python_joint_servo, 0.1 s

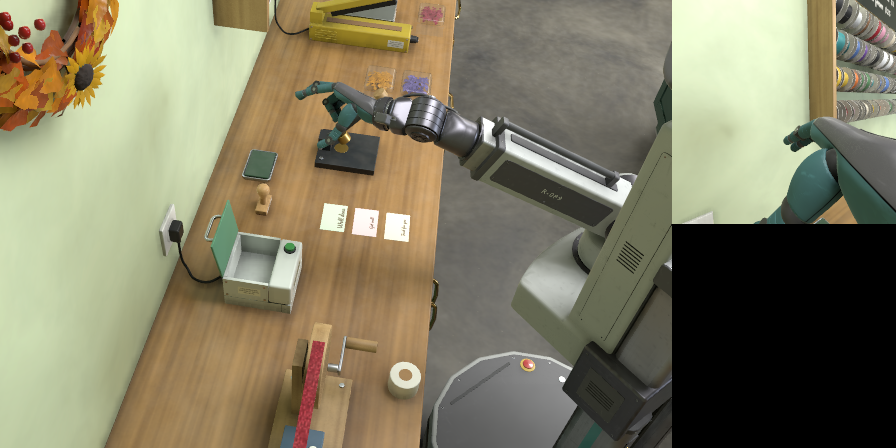R joints -48 113 11 -29 -40 71, 527 473 408, 40 70 -59, 89 -13 44, 93, tips 15 -9 122, 24 103 119, 6 104 123, -9 31 79, -18 33 70. Torso joints 676. Camera -399 1156 1356, 52 -43 -74, -59 -81 5
arm.servo_j([-0.834, 1.974, 0.011, -0.507, -0.691, 1.238])
arm.gripper.move(0.093)
arm.move_thumb(0.015, -0.009, 0.122)
arm.move_index(0.024, 0.103, 0.119)
arm.move_middle(0.006, 0.104, 0.123)
arm.move_ring(-0.009, 0.031, 0.079)
arm.move_little(-0.018, 0.033, 0.070)
torso.move(0.676)

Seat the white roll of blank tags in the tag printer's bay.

arm.servo_j([-0.799, 1.970, 0.011, -0.287, -0.654, 0.930])
arm.move_thumb(0.015, -0.010, 0.122)
arm.move_index(0.024, 0.102, 0.119)
arm.move_ring(-0.009, 0.031, 0.078)
